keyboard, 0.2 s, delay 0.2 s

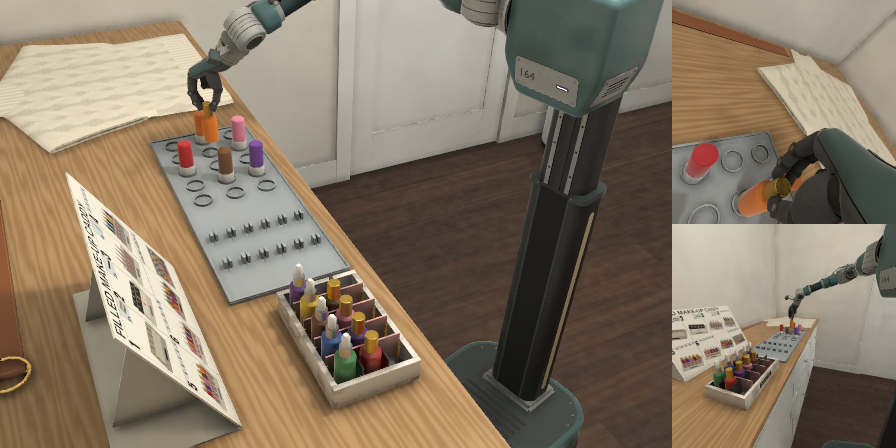R -287 767 1485, 0 100 0, -92 0 40, 14, tips 15 32 124, 24 62 125, 7 61 125, -10 41 62, -21 40 56. Base. Camera 913, 1 60 80, 100 -2 0

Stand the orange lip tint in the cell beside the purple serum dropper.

> d21 r12 s40 x14 ring 0 1 -1 little -1 0 -2
